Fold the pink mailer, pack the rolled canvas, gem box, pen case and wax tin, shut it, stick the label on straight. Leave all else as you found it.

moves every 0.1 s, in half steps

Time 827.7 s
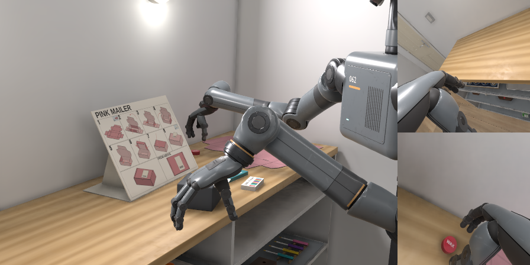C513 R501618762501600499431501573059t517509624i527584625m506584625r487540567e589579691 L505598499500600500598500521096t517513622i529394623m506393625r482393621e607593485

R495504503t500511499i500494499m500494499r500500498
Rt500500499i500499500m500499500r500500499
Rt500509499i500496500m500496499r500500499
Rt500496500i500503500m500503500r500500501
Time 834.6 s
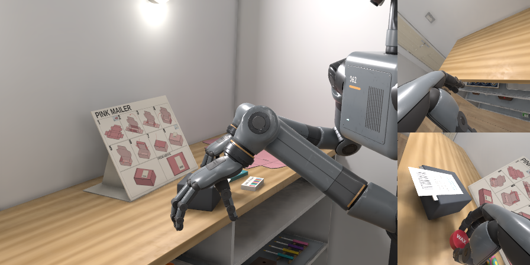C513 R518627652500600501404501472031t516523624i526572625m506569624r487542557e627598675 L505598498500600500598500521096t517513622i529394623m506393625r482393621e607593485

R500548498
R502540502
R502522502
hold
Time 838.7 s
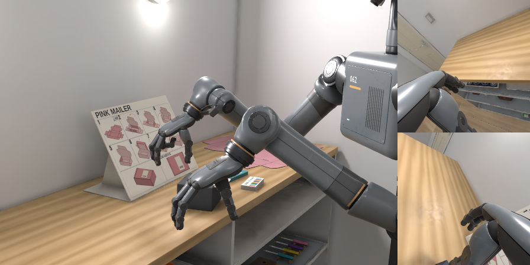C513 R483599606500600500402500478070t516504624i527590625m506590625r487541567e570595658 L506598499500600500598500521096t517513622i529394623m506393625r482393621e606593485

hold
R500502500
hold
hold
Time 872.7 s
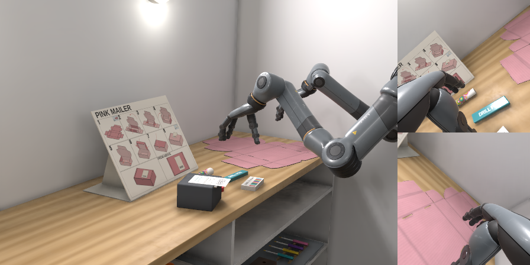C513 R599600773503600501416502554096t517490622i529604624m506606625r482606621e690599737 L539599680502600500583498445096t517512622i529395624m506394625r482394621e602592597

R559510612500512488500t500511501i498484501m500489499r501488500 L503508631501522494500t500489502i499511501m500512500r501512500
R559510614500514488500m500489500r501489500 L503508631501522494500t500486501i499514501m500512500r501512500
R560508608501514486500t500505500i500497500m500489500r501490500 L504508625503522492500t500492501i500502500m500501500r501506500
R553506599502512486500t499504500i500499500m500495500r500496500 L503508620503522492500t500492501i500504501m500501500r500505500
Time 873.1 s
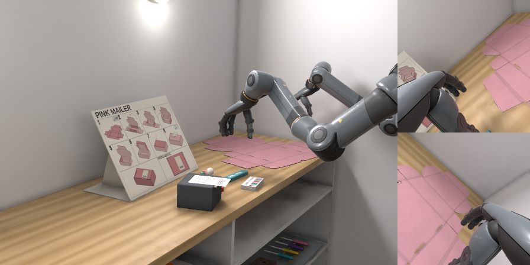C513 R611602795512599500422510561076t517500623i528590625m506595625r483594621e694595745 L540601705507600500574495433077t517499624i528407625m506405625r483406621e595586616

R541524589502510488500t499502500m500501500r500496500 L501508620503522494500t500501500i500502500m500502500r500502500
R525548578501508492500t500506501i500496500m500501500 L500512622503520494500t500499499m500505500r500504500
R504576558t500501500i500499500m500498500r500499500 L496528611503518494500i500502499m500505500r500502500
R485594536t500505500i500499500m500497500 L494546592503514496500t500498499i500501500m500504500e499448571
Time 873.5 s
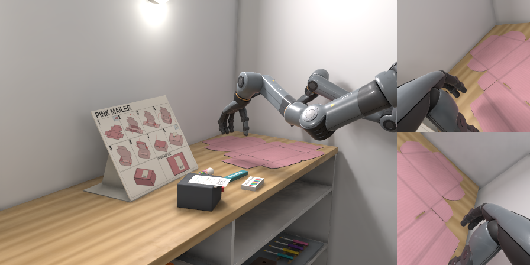C513 R616615813518598499426514566070t517504624i527589625m506592625r484590621e695592749 L540606733513599499561491421072t517498624i528410625m506408625r484410621e593575636

R481590517t500499500i500501500m500497500 L483574562502508498500t500490500i500507500m500504500e503456553
R486576508502500500500 L476594534t500499500i500501500m500501500
R494560501 L479592516i500499500
R498546498 L488578512
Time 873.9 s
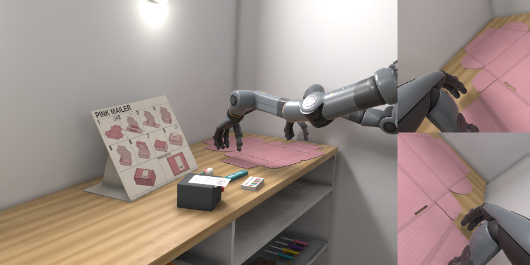C513 R614630815518598500426514566070t517504624i527589625m506590625r484590621e694594747 L536624740514599499559491420068t517495624i527411625m506410625r484410621e596568648

R500526498 L495562505
R500508498 L498548500502498502500
Ri500501500 L498528498
R500502498
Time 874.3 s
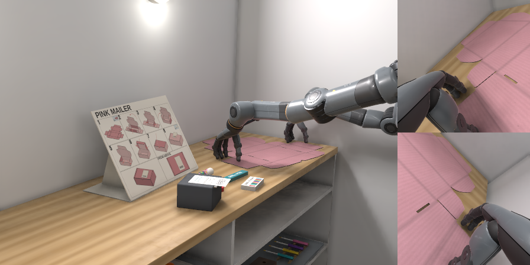C513 R614632814518598500426513566070t517504624i527590625m506590625r484590621e694594746 L536632741513599500560492420069t517496623i527410625m506410624r484410621e600566654

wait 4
L500502500
hold
hold
L500504500
R500506500 L500506500
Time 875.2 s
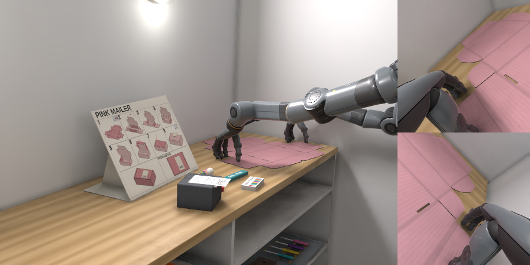C513 R614632814518598500426513566070t517504624i528590625m506590625r484590621e694594746 L535632741513599500560493420069t517496623i527410625m506410624r484410621e600566654

R502508500 L502508500
hold
R511508494498496498500 L511510494
R528510481498490498500i500499500 L526510480498496498500m500499501
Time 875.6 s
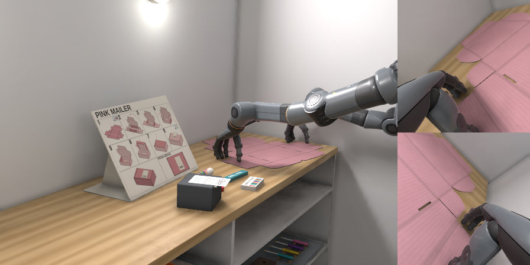C513 R615632814517599501425513565072t517504624i528593624m506590625r484590621e696595745 L536632741512599501560493420070t517496623i527410625m506409624r484410621e599568652

R541508467498486498500 L539510466498494498500
R544506461499486496500i499494500 L544510459498494498500
R538506458499486496500 L544510461497494495500m500504501
R526506456498486498500i499494501 L541508465497492495500m500505501
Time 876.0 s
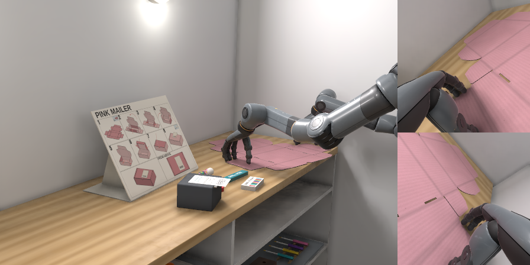C513 R623632806517598503419512557071t517504624i528591624m506590625r484590621e706599741 L544632734511599502564494423071t517496623i527410625m506406625r484410621e599582637

R517506452496486497500i500495501 L541510465496492497500m500506501
R509508449496486497500 L543510463496494497500
R502510443498488498500 L542510461497494495500m500505500
R498510443498492498500 L540510460497492495500m500505500
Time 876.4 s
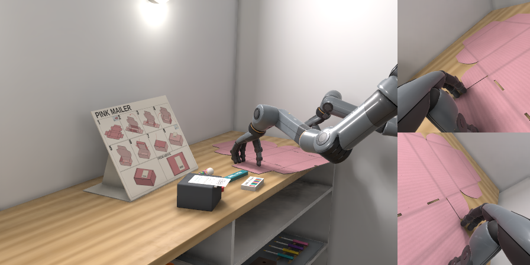C513 R625632795516599505414512549069t517504624i527587625m506590625r484590621e712602737 L554632725511599503569494427070t517496623i527410625m506409625r484410621e603591627

R495510440497494495500 L536510460497492495500m500505500
R491512437i500500501 L532508459497494495500
R487514437i500501500 L530510457499494496500
R487514439496498497500i500503500 L529510454498494498500
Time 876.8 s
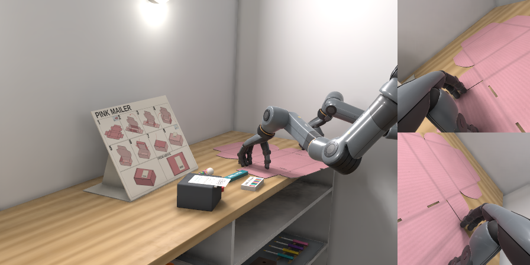C513 R624632784517598506414512549067t517503624i527584625m506590625r484590621e714604732 L559632716511599503573494432069t517496623i527410625m506411624r484410621e607597617

R486516441i500505500 L532510457499494496500
R485514449i501507500 L533510461499496494500m500502501
R485514461i501510500 L531510463499498494500
Ri501511499 L527510462
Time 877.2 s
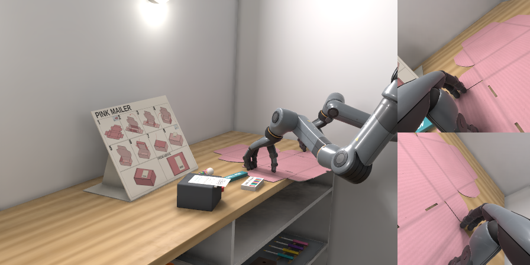C513 R624632777517598507414512550067t517504624i527583625m506590625r484590621e715605729 L564632705510599504577495437070t517496623i528410625m506410625r484410621e612601608

Ri501513499 L518510458499502494500
Ri501513499 L507510452
Ri501512499 L497512447
R494512497i501511499 L491514446m500502500
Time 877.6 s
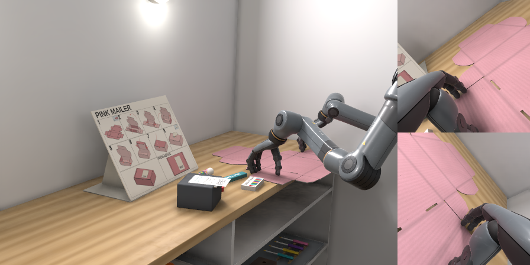C513 R623632775516599505413512548070t517504624i527589624m506590625r484590621e715606728 L565632695511599505576495436070t517496623i528410625m506410625r484410621e616602599

L492514452
R498512500 L493514462
L494514475
hold
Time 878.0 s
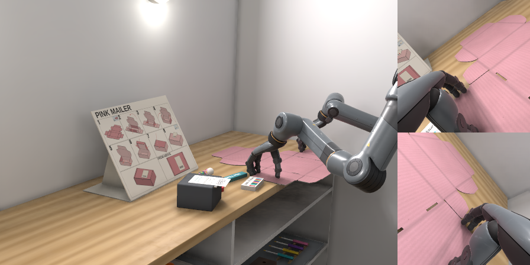C513 R622632775516599505413512547071t517504624i528592624m506591625r484590621e715606728 L564632690511599505576495435071t517496623i528410625m506408624r484410621e617602593

Lm500506501
R498510502i501505500
Lm500507501
R498500498496494497500m500498500 L498496498494500497500
R501480492494482499500i500504500m500499500 L500462502494504497500m500508500
R504468476492468501500 L502444523498516500500m500503500
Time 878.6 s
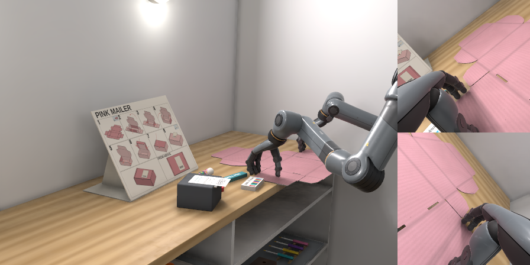C513 R622631774516599504410513541073t517504624i528596624m506590625r484590621e715605729 L564629689512599503575493434068t517496623i528410625m506413625r484410621e616602593

R511470459489456504500i500497500 L508456548502536502500m500498500
R517484448486450508500i499495500 L513480565501550504500m500496500
R515492450486448508500i499495500 L512494569501554504500
R513496451486446508500 L512502571501554504500
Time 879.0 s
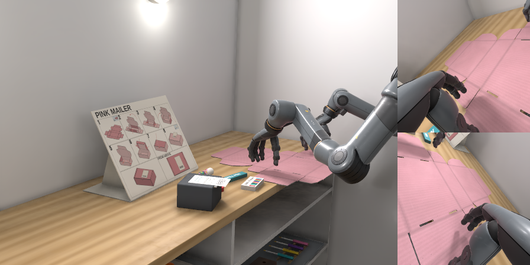C513 R625626764510599501401510506071t517504624i528592624m506590625r484590621e721603731 L566623701509600500550495413069t517496623i528410625m506411625r484410621e607597600

R513498448486446508500i500498500 L510502569503552505500m500499500
R518498444486446508500 L510502569503552505500
R525500441488446508500 L510502567503554505500
R531504439492446511500e526498489 L512502567503554505500
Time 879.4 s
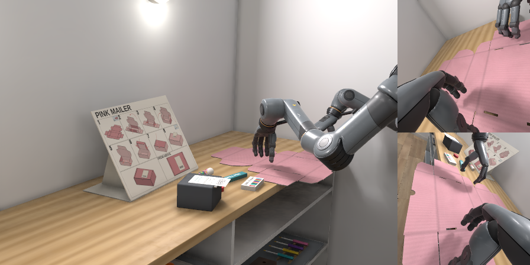C513 R628626754506600495404504471070t517504624i528590624m506590625r484590621e727602732 L568624715506600498516497401069t517496623i528410625m506410625r484410621e599590612

R540508434495446515500 L510502567503552505500
R550512428496448520500 L510504567501552506500
R557512423498448520500 L510506567503552507500
R556516429500452522500 L510514555503544505500
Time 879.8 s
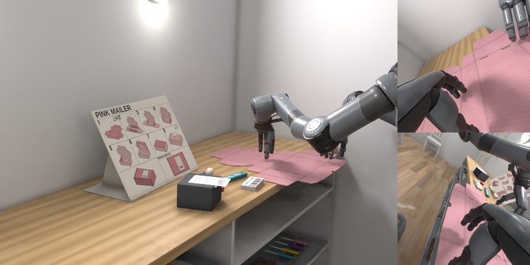C513 R639628737494600493427491432070t517504624i527590624m506590625r484590621e737600726 L570625731501600498471498404070t517496623i528410625m506410625r484410621e595581628

R547520441503458527500 L506528536502528502500
R537530454506472536500e558488435 L503536517502514502500
R531542463510488545500e566486406 L499536504
R528552470513498551500e563478396 L500532498
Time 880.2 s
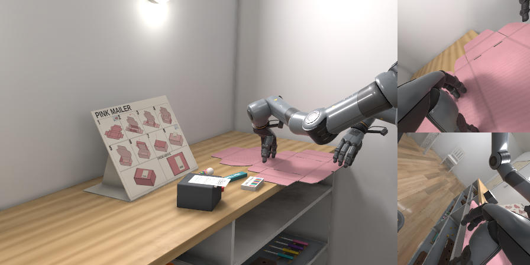C513 R646635727469595495447478418070t517504624i527590624m506590625r484590621e751597712 L571632737499600498458498409070t517496623i528410625m506410625r484410621e596579636

R525556476513500553500e550476401 L500526498
R519562485512500555500e527480416 L500522498
R512568492513500553500e508492432
R500568502511500541500e489508461 Lm500498501
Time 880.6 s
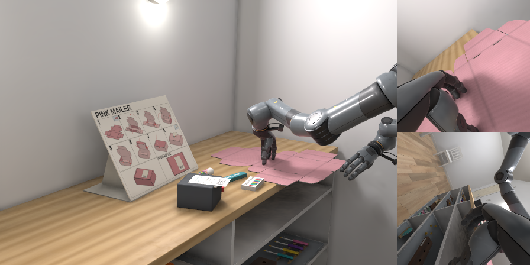C513 R650645723437578503456467416070t517504624i527590624m506590625r484590621e758593694 L571633737499600501458500409069t517496623i527410625m506411624r484410621e597579636

R485562514507500519500 L500522498
R467550525
R453536534 Lm500497501
R458520531
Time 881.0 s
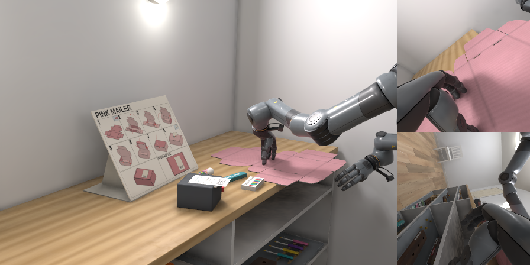C513 R645657726427568506460465415070t517504624i527590624m506590625r484590621e750599696 L571633737499600501458500409069t517497623i527411625m506412624r484410621e597579636

R477508516 Lm500496501
R493502505500500500500
Lt499499501m500495501
hold
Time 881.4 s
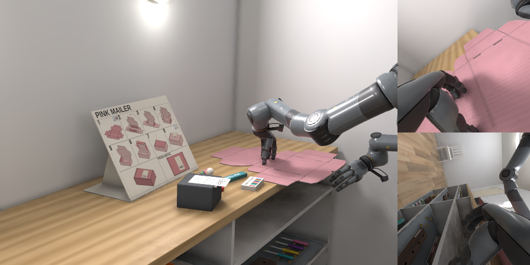C513 R641658729427568506461465415070t517504624i527590624m506590625r484590621e748601698 L571633737499600501458500409069t517497624i527411625m506412624r484410621e596579636

Li500499500m500495501
L500522498t499499500m500494501
R497500504 Lt499502500m500496501
Lt500497500i500503500m500499500
R497502506 Lt500492500i500505500m500501500
R497502504 L499522496t500490500i500506500m500502500
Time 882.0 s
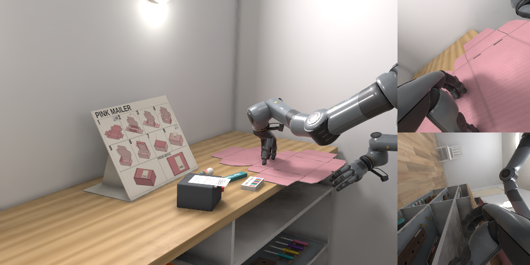C513 R641658729427568506460465415070t517504624i527590624m506590625r484590621e748601699 L571633737499600501459500409069t517497624i527411625m506412624r484410621e597579636

Lm500501500
R498494502 Lt500494500i500503500m500500501
R500458500 L499522496t500497500i500502500m500499500
R500420500498500498500 Lt500498500i500501501
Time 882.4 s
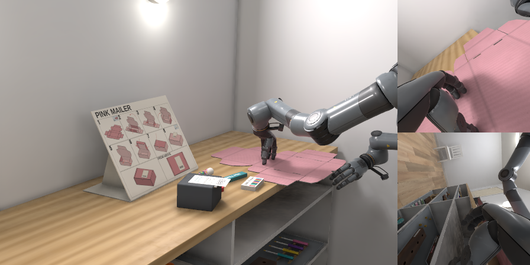C513 R641657729427568506460465415070t517504624i527590624m506590625r484590621e750600698 L572633737499600500458500409067t517495624i527412624m506412624r484410621e596579636

R495406503497500495500 Lt500499500
R486408508 Li500500501m500498501
R477412516498500498500r500500499
R470416521496500497500 Lt500501500
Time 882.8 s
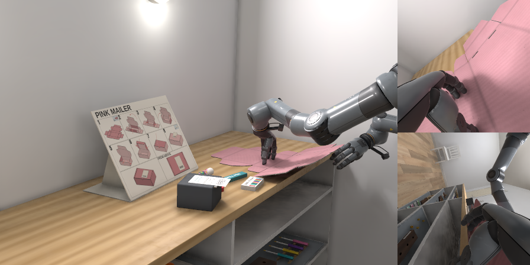C513 R640637730429570505460465415070t517504624i527590624m506590625r484590621e753597702 L571633737499600501458500409067t517495624i527412625m506411624r484410621e596579636

R461422527e475514536
R454428532 Li500499500
R449434536496500497500
R446440539
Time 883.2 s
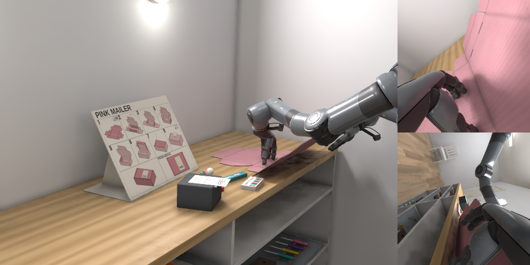C513 R630618736430571504459464416070t517503624i527590624m506590625r483590620e746600712 L572633737499600501458500409067t517495624i527411625m506411625r484410621e596579636

R442450542496502497500
R442458540r500499501
R462476528
R490498508
